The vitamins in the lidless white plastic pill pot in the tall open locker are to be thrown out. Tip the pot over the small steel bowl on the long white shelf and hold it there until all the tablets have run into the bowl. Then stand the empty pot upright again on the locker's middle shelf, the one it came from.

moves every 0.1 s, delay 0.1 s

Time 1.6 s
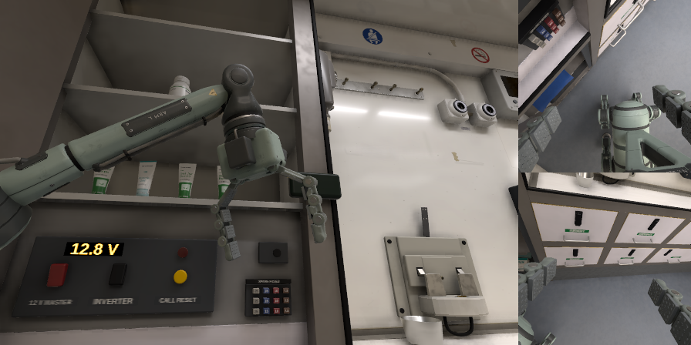C479 R601493277515560578599492487116e629524194 L506494341524596516589485457116e426487316

hold
L497493500502501500500
L491483501504504499500
L488476501508507498500
L488475501512509497500
L488475501514509496500
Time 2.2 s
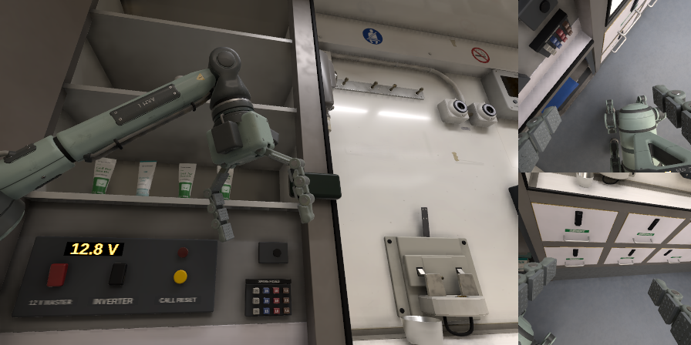C479 R601493277515560578599492487116e629524194 L503486341528593523585487449116e425486314

L488474502516508495497e487506498
L487473502516507493500e487508501
L487472502516506492500e488510503
L486471502516504492500e490511506
L487471502516502491496e491511506
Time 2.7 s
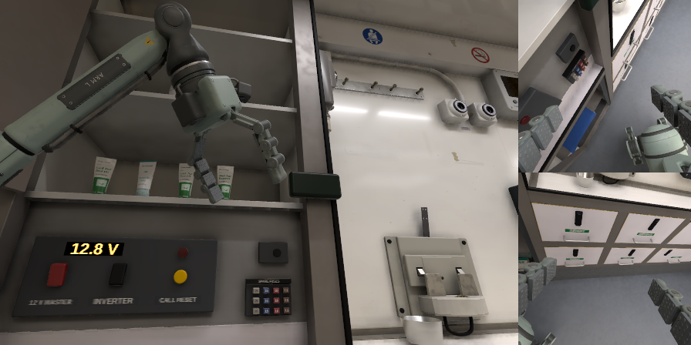C479 R601493277515560578599492487116e629524194 L495471342543579544576495435113e418490314

L487471502516500491500e491510504
L486471502516497491497e494509505
L486471502515495490500e494507504
L487472502515494490500e495506503
L487473501515492491500e497504502
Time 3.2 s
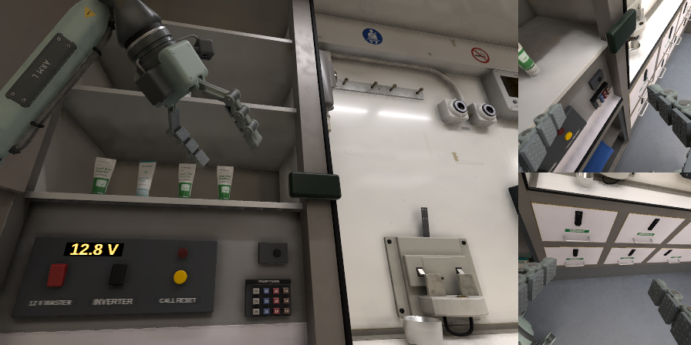C479 R601493277515560578599492487116e629524194 L487455343552553567578501438107e414495316

L487474502514491492496e500503503
L487475502513490492500e501501501
L488477502513488492500
L489477501513487493500e501497498
L489478501513487495497e505497501
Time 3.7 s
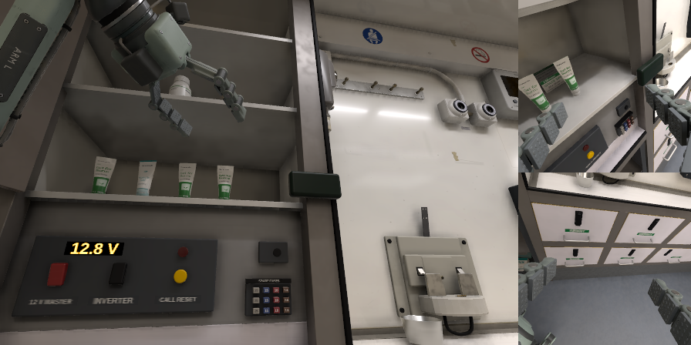C479 R601493277515560578599492487116e629524194 L480440344543525587589502455103e413496317

L489479502512487495500e505496500
L489480502512486495500
L489481501512485496500
L489482501511485497497e507495500
L487479502511485497500e510494502
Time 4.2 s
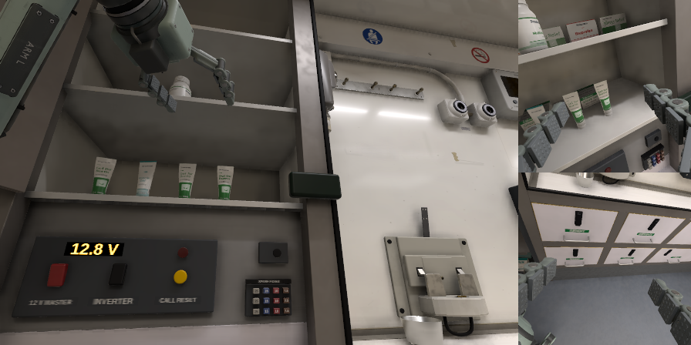C479 R601493277515560578599492487116e629524194 L474429345519501598598502481098e415493316

L485475504510485498497
L480468505507489499500
L475460506504496499500e508491494
L470458510e510491495
L469460515
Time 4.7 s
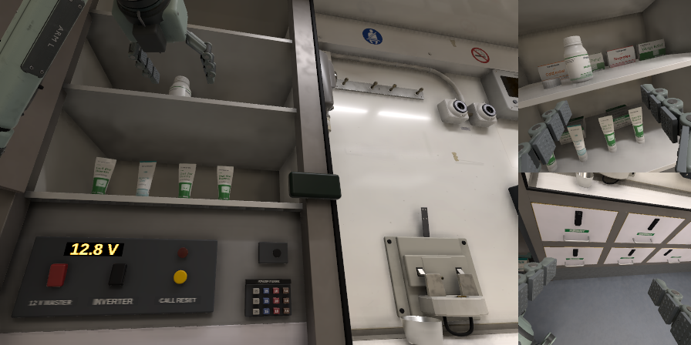C479 R601493277515560578599492487116e629524194 L463411348501488599600500499094e420488314

L470468518
L474478519
L483488514
L494495506
hold
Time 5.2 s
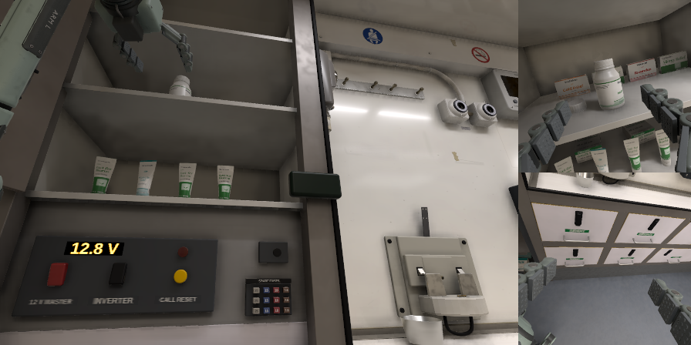C479 R601493277515560578599492487116e629524194 L450398356501489599600500499094e423485311

L500500500
hold
hold
L502501513
L502502526500499500500
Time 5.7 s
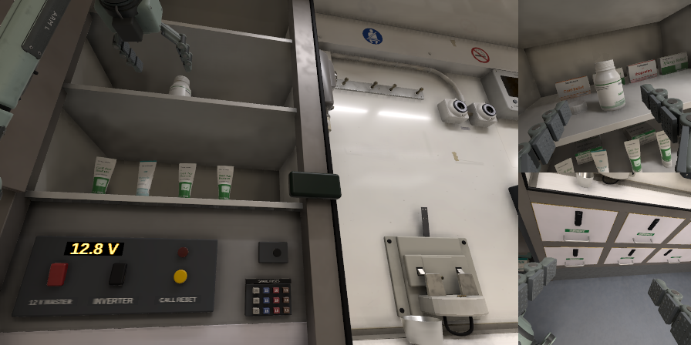C479 R601493277515560578599492487116e629524194 L450398357501487599600500499094e423485311

L502503536
L502502538500500500491
L502502534
L502503529500500500485
L502502523
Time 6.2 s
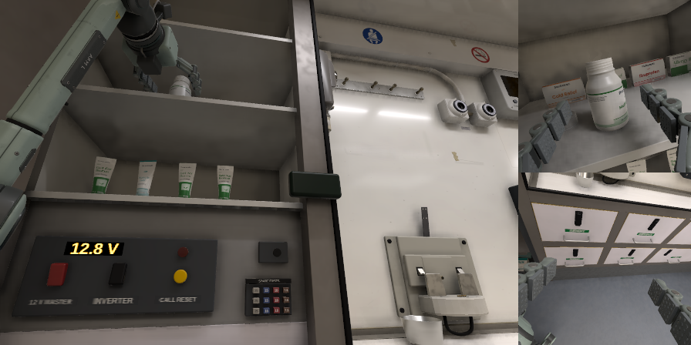C479 R601493277515560578599492487116e629524194 L451399375501488599600500499089e425487316

L501501518
L500500509
L500500502
hold
L500500500500500500462
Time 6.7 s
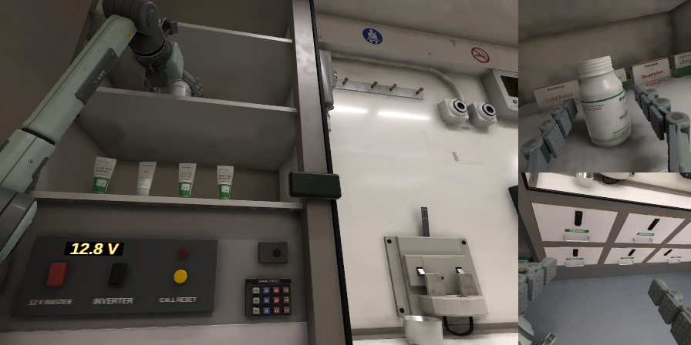C479 R601493277515560578599492487116e629524194 L452400382501488599600500499079e427488318

hold
hold
hold
hold
hold
hold
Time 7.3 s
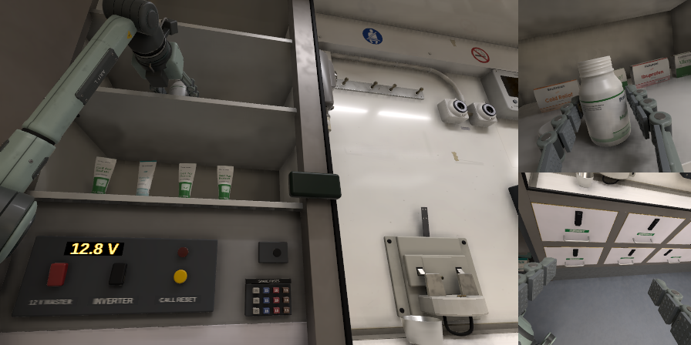C479 R601493277515560578599492487116e629524194 L452400382501488599600500499052e427488318

hold
L500498499
L500494498
L500491494
L500490488
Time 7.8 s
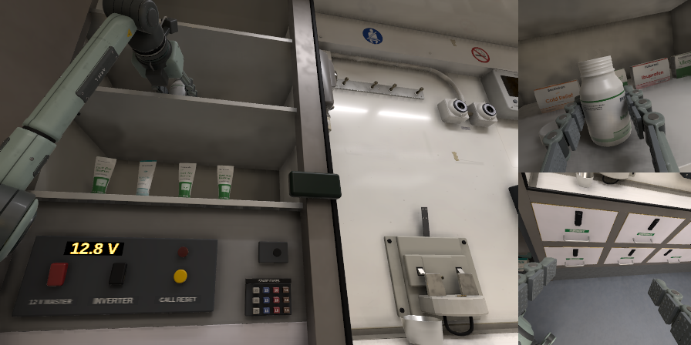C479 R601493277515560578599492487116e629524194 L452399382501488599600500499050e427487317

L500491489
L500495494
hold
hold
hold
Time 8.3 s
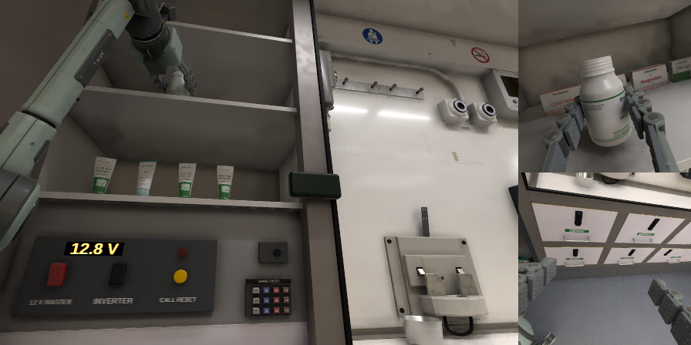C479 R601493277515560578599492487116e629524194 L452395378501488599600500499050e429485315

L500499487501500500500
L500498473
L501497460
L504499453
L511504452
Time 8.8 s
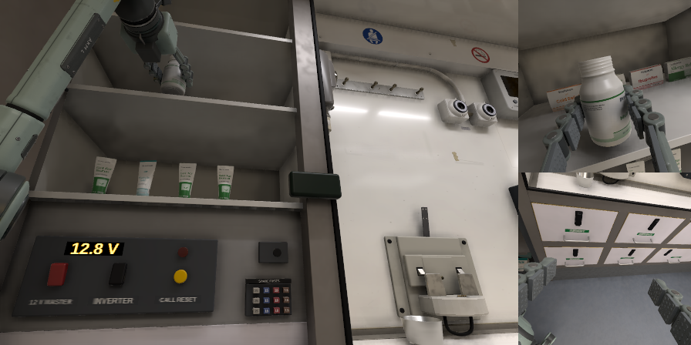C479 R601493277515560578599492487116e629524194 L452395367501487599600500499050e427484313

L519510456500501500500
L529518466499502501500e497499497
L535525475499504500500
L539528484499506500500
L541530491498508500500
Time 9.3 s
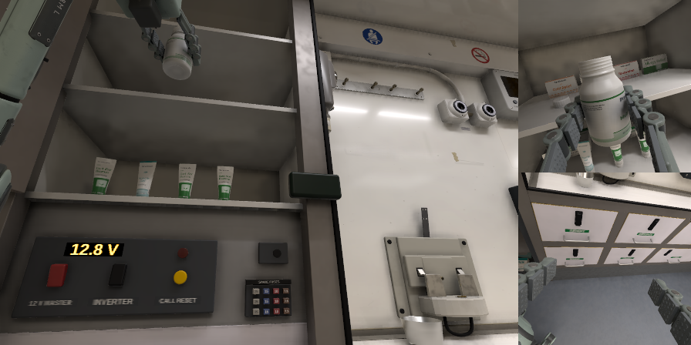C479 R601493277515560578599492487116e629524194 L464403345503486599600500497050e425484311

L542531497497509500500
L542532500497510501500
L543532501497511501500
L543531501497511500500
L542531502497510501500
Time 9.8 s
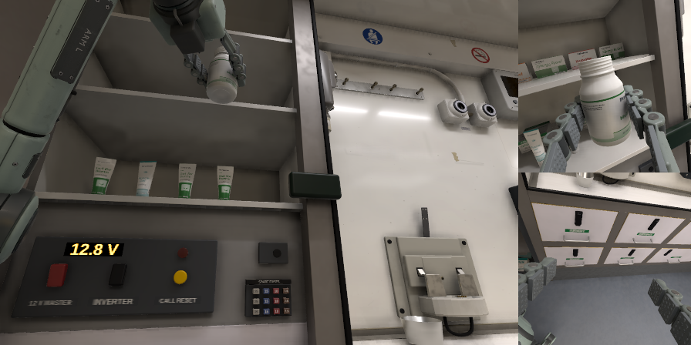C479 R601493277515560578599492487116e629524194 L487420343521490597598500479050e428488319

L541531502497509501500
L542532502496508501500e510505510
L542531501496506502500
L542531501496505502500
L542532501495504502500
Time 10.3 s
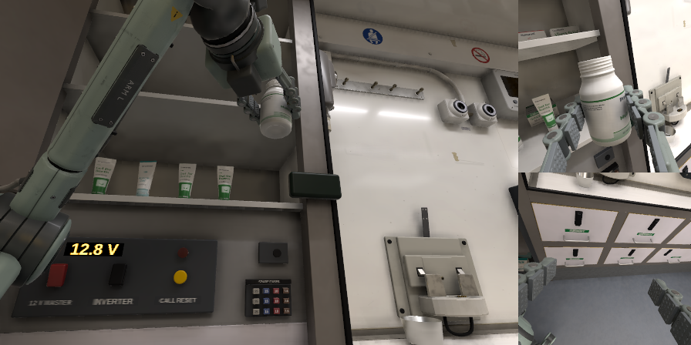C479 R601493277515560578599492487116e629524194 L510438344536496593593500464050e433492326

L541532501495503504500
L541531501496503506500
L541531502497502509500
L541532502498501512500
L540532502499500514500
